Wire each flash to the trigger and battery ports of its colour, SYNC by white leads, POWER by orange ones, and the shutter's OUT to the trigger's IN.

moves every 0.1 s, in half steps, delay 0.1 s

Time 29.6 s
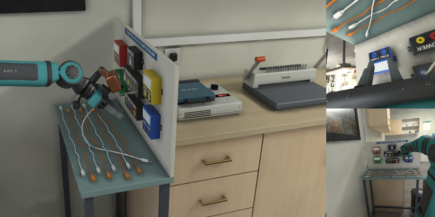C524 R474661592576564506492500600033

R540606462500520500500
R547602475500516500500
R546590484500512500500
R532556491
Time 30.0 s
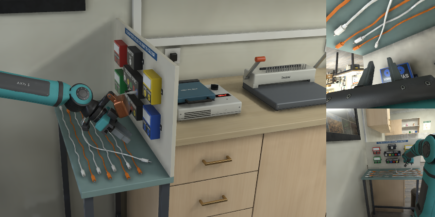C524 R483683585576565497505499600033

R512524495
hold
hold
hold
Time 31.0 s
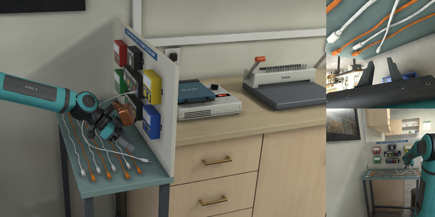C524 R485686585576564496506500600033

hold
E498500
E482500
E453500
E425500
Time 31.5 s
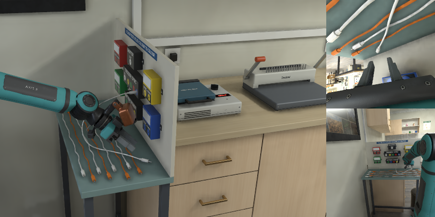C524 R485686585576564496506500600033

E412500
E421500
E449500
hold
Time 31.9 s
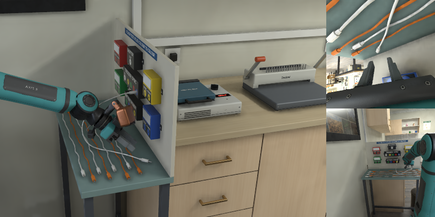C524 R485686585576564496506500600033

hold
hold
hold
hold
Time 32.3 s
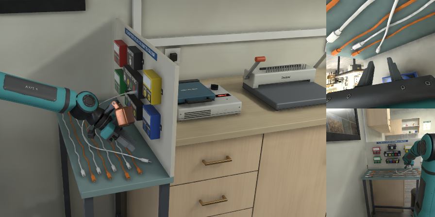C524 R485686585576564496506500600033

hold
R519516499500500500495
R542534495
R552550495
R545548494500498500500
R526542495
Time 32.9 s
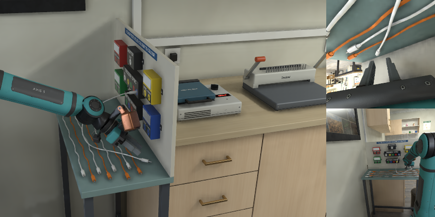C524 R491692585576565496506500600028

R510532498
R500518500
R497506499
hold
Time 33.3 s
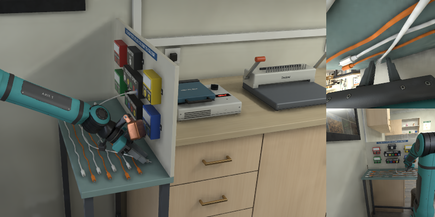C524 R495699584576565497505500600028

hold
hold
R497498499500500500472
hold
hold
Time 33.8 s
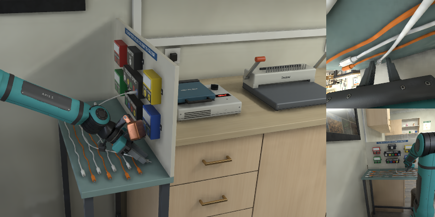C524 R495699584576564497505500600011

hold
R494486500
R485462500
R466440501
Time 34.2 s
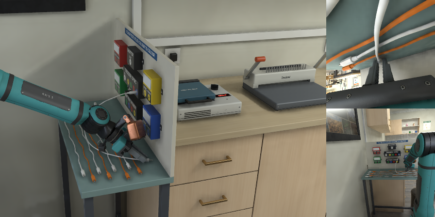C524 R495698584576565496505500600011

R442430502
R441444503
R461468501
hold
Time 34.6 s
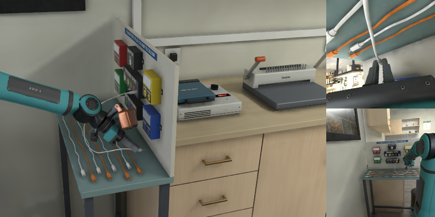C524 R485686585577564497505500600011

hold
hold
hold
hold
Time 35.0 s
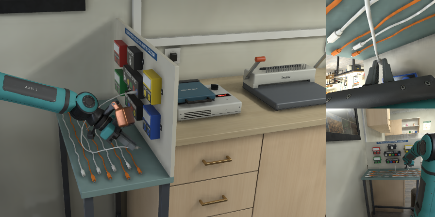C524 R485686585576564497505500600011

R497498499
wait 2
E509500
E532500
E562500
E584500
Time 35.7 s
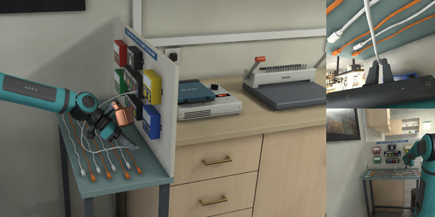C524 R485686585576564497505500600011

E586500
E566500
hold
hold
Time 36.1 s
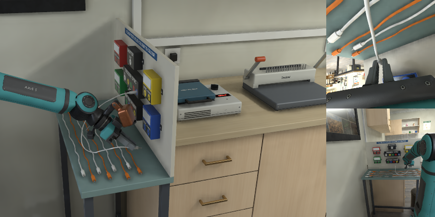C524 R485686585576564497505500600011

hold
hold
hold
hold
R498492498
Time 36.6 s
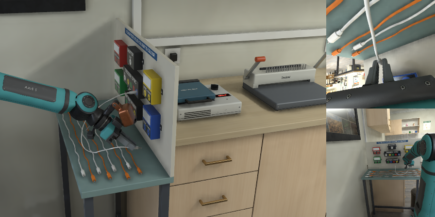C524 R485686585576564497505500600011

R494466490500488500500
R487436481500476500500
R474412481500466500500
R452406499500462498500
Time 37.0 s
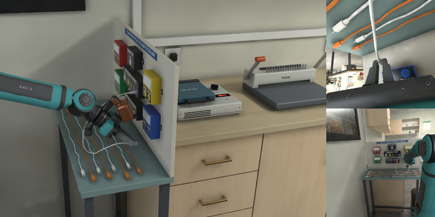C524 R483677582576565506492500600011

R440422523500460498500
R443456546500462500500
R476494556500468500500
R524524550
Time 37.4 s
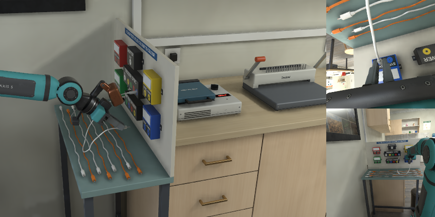C524 R474667589573564524469500595011

R548534533
R537524515
R513506505
hold
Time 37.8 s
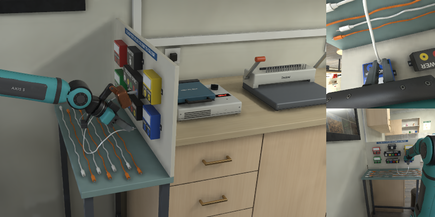C524 R480672593572564526466500594010

hold
hold
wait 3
R517498506500498500500
R536498513
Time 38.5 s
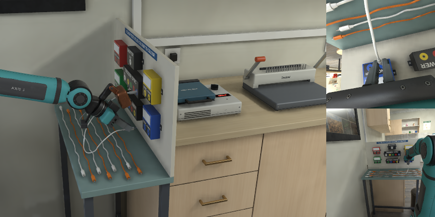C524 R481672594572564526466500594010

R538498512
R527498508
R516496504
R515498506
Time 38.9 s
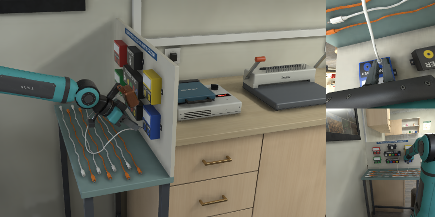C524 R487672596572564527465500594010

R521498508
R528496510
R524498509
R517498506
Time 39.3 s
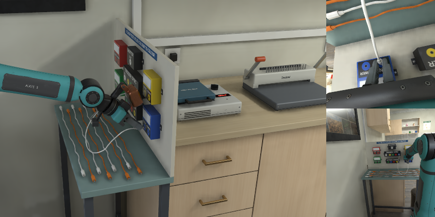C524 R490672597571566526465500594011

R501496503
R494496500
R492496499
hold
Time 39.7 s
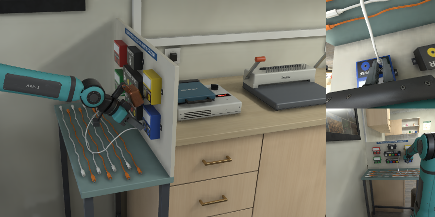C524 R490672597572565526466500594010

hold
R496496499500500500510
hold
hold
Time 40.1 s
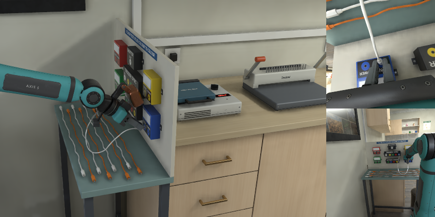C524 R490672597572565526466500594020

R494494498
R476474491
R454452481500504500524
R443444470500514500500
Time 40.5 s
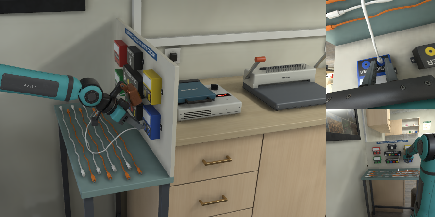C524 R486668595572565526466500594041

R449458465500528500500
R463482460500536500500
R474498458500540500500
R481514453500540500500
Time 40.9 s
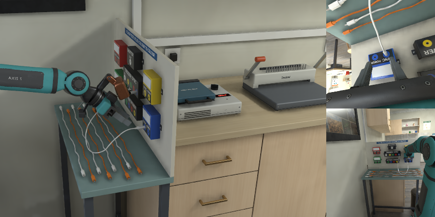C524 R478663588576565511486500599044

R487526452500542500500
R492534451500542500500
R496540454500542500500
R501544458500540500500
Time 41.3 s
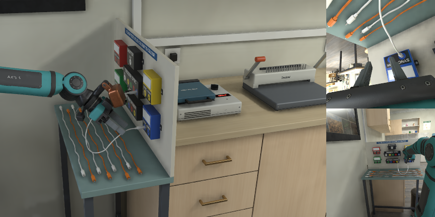C524 R477669579576565490513500599044

R507544461500540500500
R512542467500540498500
R516542473499540498500
R524552477498536501500
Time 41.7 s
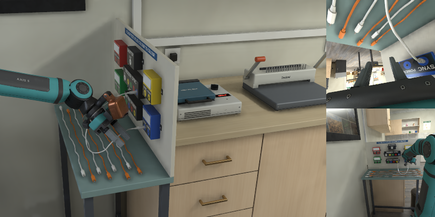C524 R479677574572564473535499594044

R530558479498528501500
R523542484500518500500
R510518493
R498500497500502500500
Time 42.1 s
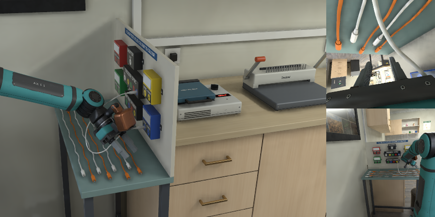C524 R484686570566564462550500586044

hold
hold
hold
R517516490500500500494
R536534479
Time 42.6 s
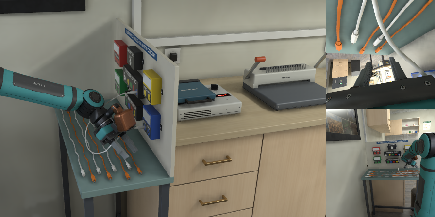C524 R483686570566564461550500586044

R545548474
R539546475
R523540484
R509532492
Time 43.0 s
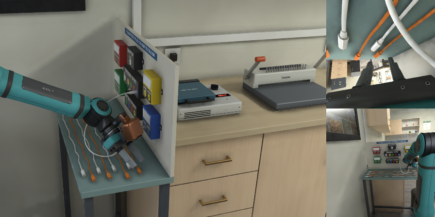C524 R491695566566564461550500586038

R499520498
hold
hold
hold
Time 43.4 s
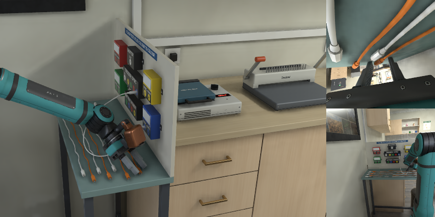C524 R492699565566564461550500586039

R498500501500498500461
hold
hold
R497500499
R497496499
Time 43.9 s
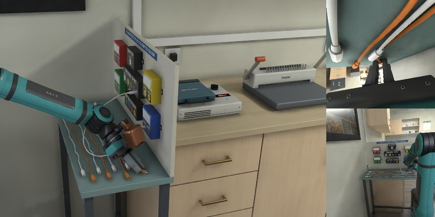C524 R492699565567564462550500587010

R490476503
R480450509
R459432521
R445434529
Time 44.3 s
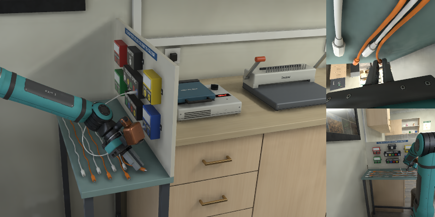C524 R490693567567564462550500587010

R456456523
R479480512
R497496502
R500498500
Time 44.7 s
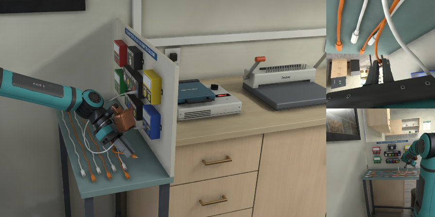C524 R483686570567564462550500587010

hold
hold
hold
R466474513500494500500
R433450529500488500500
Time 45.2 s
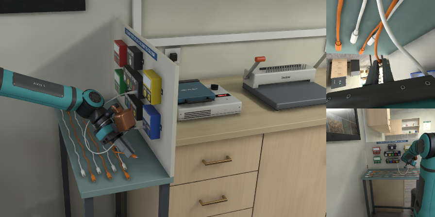C524 R483686571567564462549500587010

R409432537500484500500
R409432541501482502500
R413434545501480502500
R414434548502480499500
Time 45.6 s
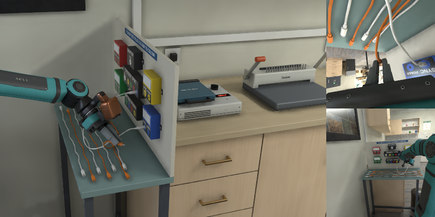C524 R469676577570564468542501591010

R416436552502478499500
R418438559501478502500
R421442567501474502500
R428444574501472502500
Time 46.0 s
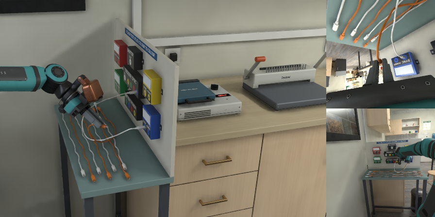C524 R452663588574564479527500596010

R437450584502470500500
R446456595502468500500
R462472605500464500500
R480486613500460502500
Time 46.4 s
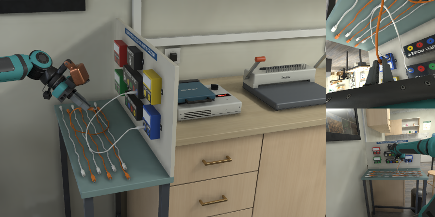C524 R440654604577564494508500600010

R505506614500460502500
R526524611502462500500
R544538602502466500500
R556548591502468500500
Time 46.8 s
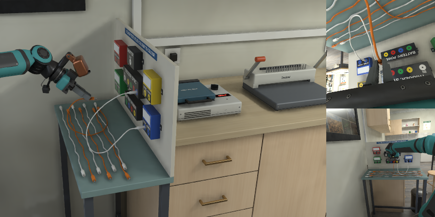C524 R442656625575564513483500599010

R564558578502472500500
R570562567502478499500
R572556551501486498500
R572546537
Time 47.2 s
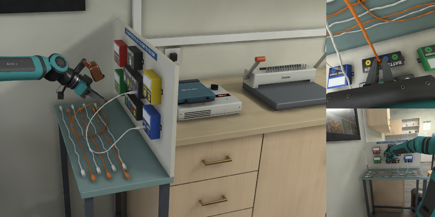C524 R452665638572565524468500595010

R549526517
R521510506
hold
hold
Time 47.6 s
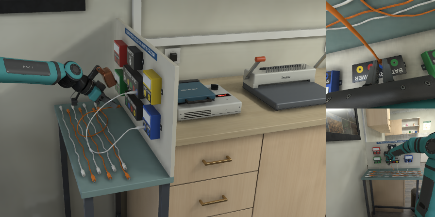C524 R462672643572564526466500594010

hold
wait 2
R519498507
R536498513
R538498514
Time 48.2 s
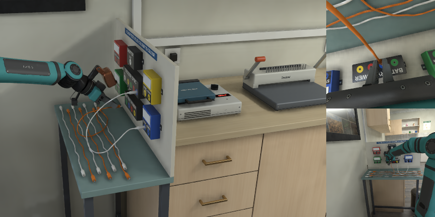C524 R462672644572564526466500594010

R524496509
R514494503
R514498503
R519498505
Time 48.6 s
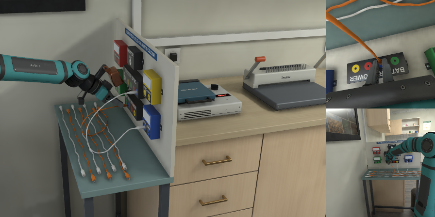C524 R468672646572564526466500594010

R523498508
R521498508
hold
R504500501
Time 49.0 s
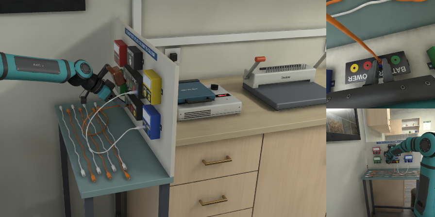C524 R471672647571565525466501594011

R494500498
hold
R494498498
R494498498
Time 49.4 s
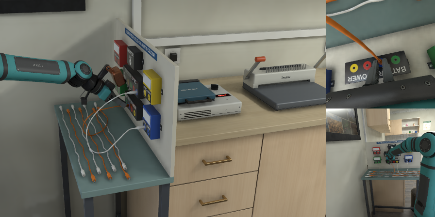C524 R471672647572564526466500594011

hold
hold
R496498499499500502510
R498498499
hold
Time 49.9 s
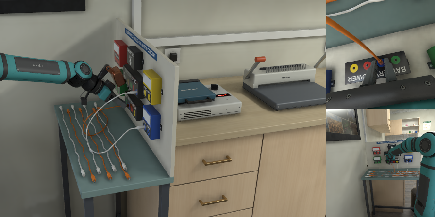C524 R471672647572564526466500594021

R494494498
R474472490502498501500
R450448486502494501506
R442442489501480498500
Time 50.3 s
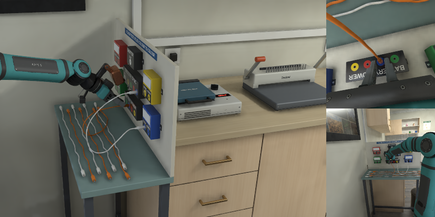C524 R466668645571565527464500593027

R450454502500468500500
R463472515500460500500
R470484525500456500500
R469492533500456500500
